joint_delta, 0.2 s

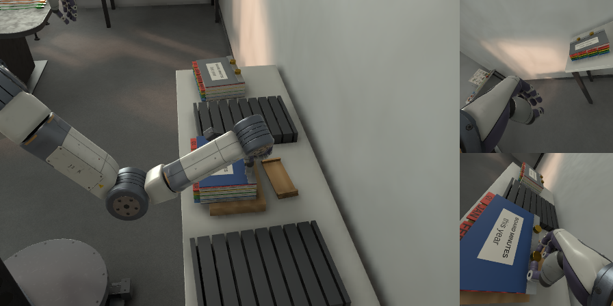R joints 25 30 34 83 47 -103 -58, 512 -517 97, 3 1 -100, 84 54 3, 11, tips 18 28 106, 18 64 108, 6 43 74, -10 40 66, -21 39 60. L joints 44 64 -23 131 53 -89 46, 499 290 283, 17 0 -98, -98 0 -17, 10, tips 15 -35 124, 21 -59 126, 4 -60 125, -12 -60 121, -28 -62 109. Torso joints 650. Base. Camera -104 -1003 818, 56 51 -65, 68 -74 0

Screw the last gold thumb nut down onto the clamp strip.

R510512493475522485469499t499500499i500498499m500500500r500500499l500500500 L500501501501501500500501t500500500i500500500m500500500r500500500l500500500
